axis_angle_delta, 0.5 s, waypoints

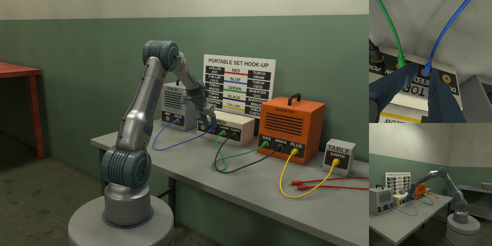R 723 22 941, 51 -7 -86, 15 99 1, 28. Base. Camera -656 -577 1405, 84 45 -29, 48 -88 2

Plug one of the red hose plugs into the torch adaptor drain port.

position: -5.9 1.1 3.3; rotation: -0.08 0.98 -0.15 0.2
